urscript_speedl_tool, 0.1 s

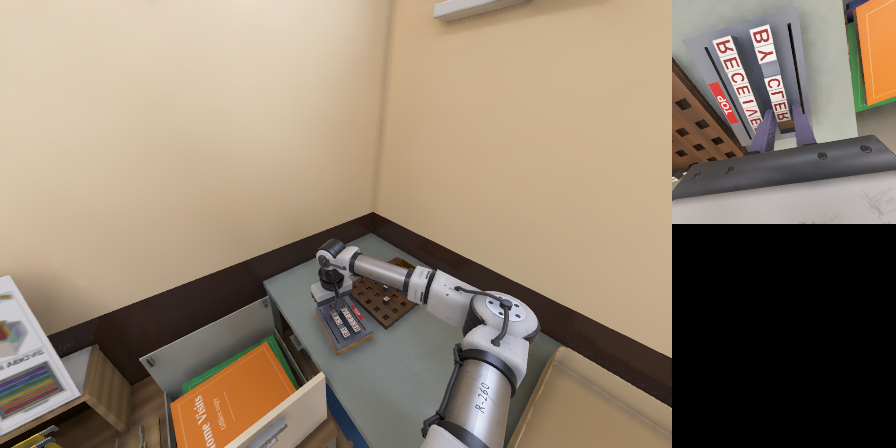R -12 579 472, 0 100 1, -88 0 -47, 24. Base. Camera 1429, 0 49 87, 100 0 0

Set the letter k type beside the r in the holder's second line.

speedl(in_tool([-0.001, -0.001, -0.089, 0.00, 0.00, 0.00]), a=5)
rq_move(199)
set_base([0.000, 0.000, 0.00])
